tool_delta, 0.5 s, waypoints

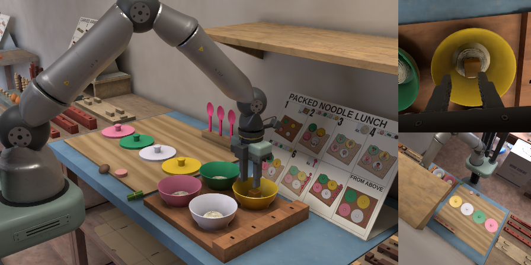R 130 562 1095, 1 100 1, 62 0 -79, 37. Base. Camera 650, -1 36 93, 100 2 0

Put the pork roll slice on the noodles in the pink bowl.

R422334486500499499519
